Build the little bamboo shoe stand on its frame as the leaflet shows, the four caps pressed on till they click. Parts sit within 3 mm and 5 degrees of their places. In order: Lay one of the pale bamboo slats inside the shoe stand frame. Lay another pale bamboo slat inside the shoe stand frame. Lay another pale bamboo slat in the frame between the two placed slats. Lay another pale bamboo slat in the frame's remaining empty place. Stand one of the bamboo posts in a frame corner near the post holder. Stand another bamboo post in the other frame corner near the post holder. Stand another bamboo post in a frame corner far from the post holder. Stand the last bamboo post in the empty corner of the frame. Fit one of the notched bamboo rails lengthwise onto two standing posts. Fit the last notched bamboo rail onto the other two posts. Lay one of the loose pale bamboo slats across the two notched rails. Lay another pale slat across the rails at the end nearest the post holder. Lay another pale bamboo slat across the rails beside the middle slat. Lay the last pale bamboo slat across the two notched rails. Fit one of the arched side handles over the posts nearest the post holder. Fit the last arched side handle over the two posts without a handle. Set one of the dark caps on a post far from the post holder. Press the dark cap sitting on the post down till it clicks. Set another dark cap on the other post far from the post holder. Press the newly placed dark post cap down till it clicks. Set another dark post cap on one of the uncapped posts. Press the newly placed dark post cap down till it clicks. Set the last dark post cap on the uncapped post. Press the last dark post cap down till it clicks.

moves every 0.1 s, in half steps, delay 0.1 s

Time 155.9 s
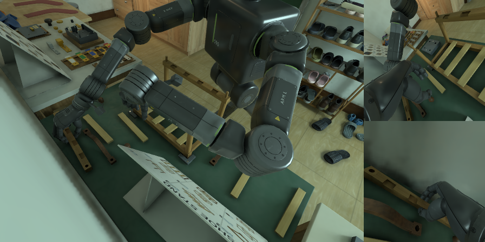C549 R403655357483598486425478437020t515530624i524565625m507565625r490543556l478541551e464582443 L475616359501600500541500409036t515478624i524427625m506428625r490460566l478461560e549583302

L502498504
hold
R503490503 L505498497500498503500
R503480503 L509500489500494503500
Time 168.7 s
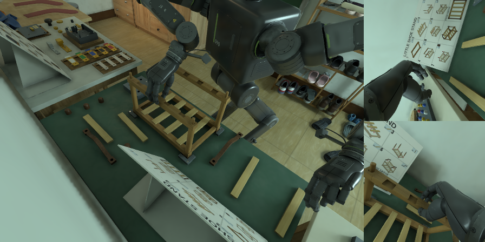C549 R489610370486598487432481429020t515529624i524564625m506564625r490543556l478541551e463542451 L600623288489580441591532525036t515478624i524427625m506428625r490460566l478461560e643519345

L476490498e485490483
L454484496e470482470
L433478494e458476463
L411470495e461478471
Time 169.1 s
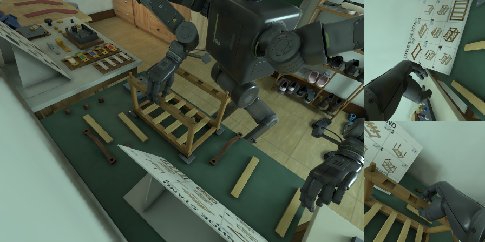C549 R489611370486598487432481429019t515529624i524564625m506564625r490543556l478541551e463542451 L593620287489580441592531525036t515478624i524427625m506428625r490460566l478461560e638516340

L397464494e471482482
L389460498503502500500e471482482
L389458500506502499500e468482482
L389456503511504499500
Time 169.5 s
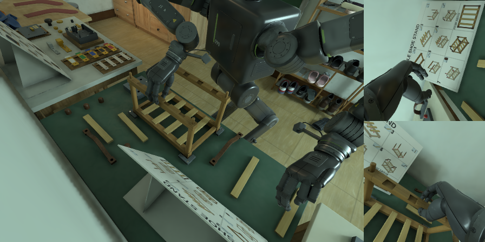C549 R489610370486598487432481429020t515529624i524564625m506564625r490543556l478541551e463541451 L572613286489581442592530525036t515478624i524427625m506428625r490460566l478461560e631512336

L390456506515506497500
L392454510518506497500
L391452514518506497500e439464492
L393448521518506497500e449470500
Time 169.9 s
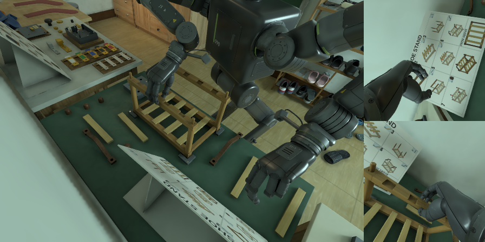C549 R489611370486598487432481429020t515529624i524564625m506564625r490543556l478541551e463541451 L550605289490588453594524525036t515478624i524427625m506428625r490460566l478461560e619504334

L399446526517506498500e454472506
L419452530514504499500e464476509
L439458528511504499500e484488507
L450464527511504499500e499498504
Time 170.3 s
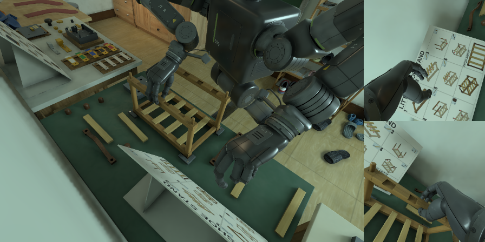C549 R489611370486598487432481429020t515529624i524564625m506564625r490543556l478541551e463541451 L534596294491592463595519524036t515478624i524427625m506428625r490460566l478461560e611498336

L456464526511504499500e504502501
L460466530510502498500e506502502
L465466531508502499500e509502502
L469470532508502499500e507504501
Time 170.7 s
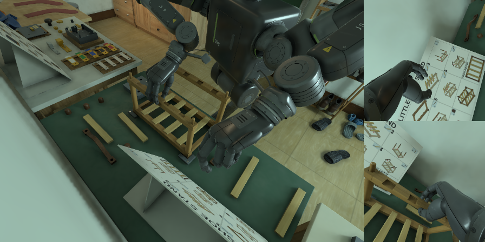C549 R489611370486598487432481429019t515529624i524564625m506564625r490543556l478541551e463541451 L525590300492595469596516523036t515478624i524427625m506428625r490460566l478461560e611498337

L470468530508504499500e504502501
L468464536510504498500e502500501
L465458544511504496500e507504495
L463454552512504494500e514520476
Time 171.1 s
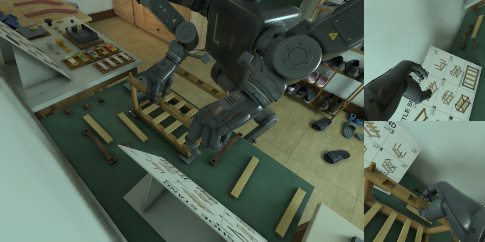C549 R489611370486598487432481429020t515529624i524564625m506564625r490543556l478541551e463541451 L519582307492597476597513522036t515478624i524427625m506428625r490460566l478461560e612499337

L458446564515504494500e516540451
L454440573518506494500e504548434
L450434578521506494500e483544432
L447434578521506494500e461530443
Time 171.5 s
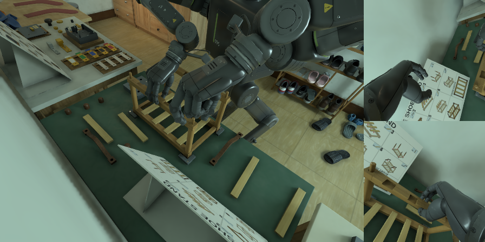C549 R489611370486598487432481429020t515529624i524564625m506564625r490543556l478541551e463541451 L510571321496599487598507520036t515478624i524427625m506428625r490460566l478461560e612506326

L446434580518506494500e446510462
L449436579515506494500e440494479
L453444570511504496500e443490488
R500500503 L461454558508502499500e449496490
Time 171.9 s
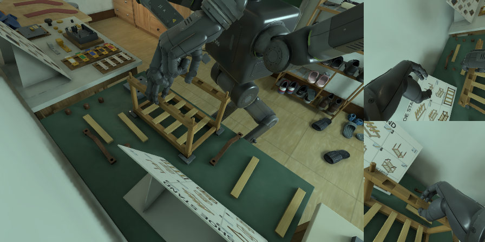C549 R489611370486598487432481429019t515529624i524564625m506564625r490543556l478541551e463541451 L501559337500600498599500517036t515478624i524427625m506428625r490460566l478461560e600506321

L473468540e464500491
L484478526e477500494
L491488514e488500496
hold
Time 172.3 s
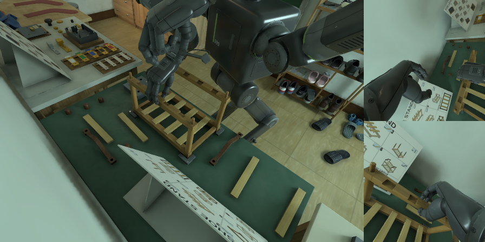C549 R489611370486598487432481429020t515529624i524564625m506564625r490543556l478541551e463541451 L497554342500600499599500516036t515478624i524427625m506428625r490460566l478461560e595506320

hold
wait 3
L502498504
hold
hold
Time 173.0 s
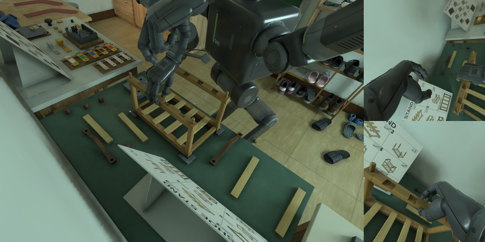C549 R489611370486598487432481429019t515529624i524564625m506564625r490543556l478541551e463541451 L497554343500600500599500516036t515478624i524427625m506428625r490460566l478461560e595506320

hold
L502498501
L504500495
L507500482500498500500
L512500466499496502500e522514492
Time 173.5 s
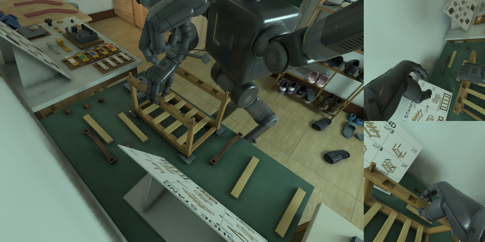C549 R489611370486598487432481429019t515529624i524564625m506564625r490543556l478541551e463541451 L497554341500600500599500517036t515478624i524427625m506428625r490460566l478461560e596507319

L519500451497496503500e533518491
L527506437497494503500e543528486
L534512430497494503500e546538481
L540520422500494503500e552548477
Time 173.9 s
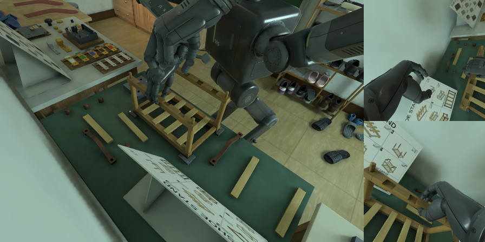C549 R489611370486598487432481429019t515530624i524564625m506564625r490543556l478541551e463541451 L502556329497600499598503520036t515478624i524427625m506428625r490460566l478461560e604512316

L543530419e554558474
L543542422502498501500e553568473
L542556429502502501500e548578472
L538568441504506501500e541584471
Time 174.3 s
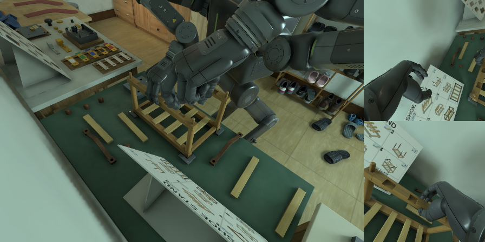C549 R489611370486598487432481429019t515529624i524564625m506564625r490543556l478541551e463541451 L511564313496600500598504521036t515478624i524427625m506428625r490460566l478461560e614526311

L531580455506510499500
L520588472504516498500
L508592491504522498500e504596470
L495594506504526498500e488596470
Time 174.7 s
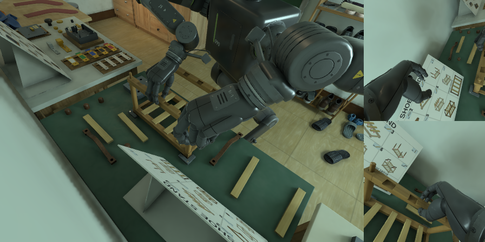C549 R489611370486598487432481429020t515529624i524564625m506564625r490543556l478541551e463541451 L516582306496600505599504511036t515478624i524427625m506428625r490460566l478461560e619545305

L484596523503530497500e475596470
L477590538500534497500e466586472
L471582549500538497500
L468570556498538499500
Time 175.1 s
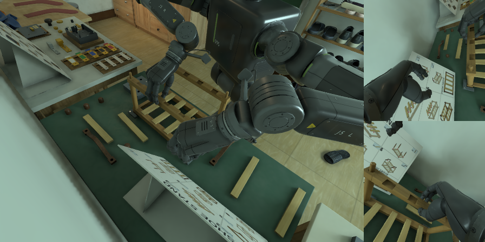C549 R489611370486598487432481429019t515529624i524564625m506564625r490543556l478541551e463541451 L512600312499600507599502488036t515478624i524427625m506428625r490460566l478461560e612563299

L466562558497538500500e450552483
L468554562494536501500e449542487
L469540557493534502500e452534489
L476536552494530501500e455528492
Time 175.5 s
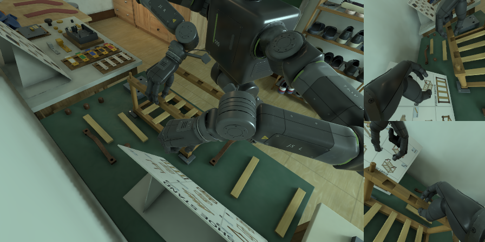C549 R489611370486598487432481429020t515529624i524564625m506564625r490543556l478541551e463541451 L505611323500600504593501463036t515478624i524427625m506428625r490460566l478461560e602573296

L480528543494526501500e461520494
L485518534494520501500e470514496
L491510524497512500500e481506498
L496504515497506500500
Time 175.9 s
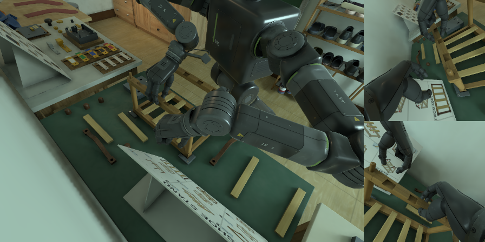C549 R489611370486598487432481429019t515529624i524564625m506564625r490543556l478541551e463541451 L502616330500600500586500450036t515478624i524427625m506428625r490460566l478461560e595576295

hold
hold
hold
Rt502514496i499493498m500495498 L507500495502498501500
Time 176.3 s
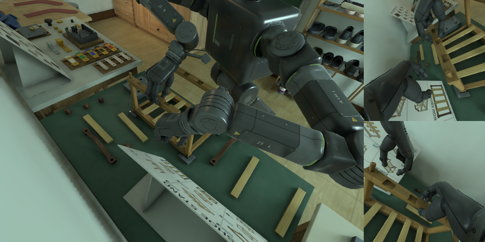C549 R489611370486598487432481429019t515529624i524564625m506564625r490543556l478541551e463541451 L502616331500600500586500449036t515478624i524427625m506428625r490460566l478461560e595576295

Rt501506498i500497499m500498499 L514502486499494504500
R500498503t500499500i500501500m500501500 L525506472497488507500
Ri500501500 L536508462492484509500
Rt500498500i500502500m500502500 L546510452490478512500
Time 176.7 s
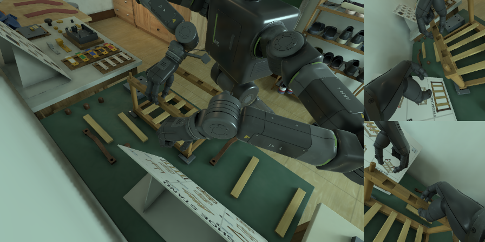C549 R489611370486598487432481429023t515528624i524565625m506566625r490543556l478541551e463541451 L506618325496600497589503455036t515478624i524427625m506428625r490460566l478461560e604571296

R500496503t500499500i500501500m500501500 L550512451487472516500
R500488503t500498500i500502500m500502500 L554512449486468517500
R499476502t500494500i500506500m500506500r500499502l500499502 L557514451486470517500
R489462501m500505500r500498506l500499503e506474512 L557514451485470516500
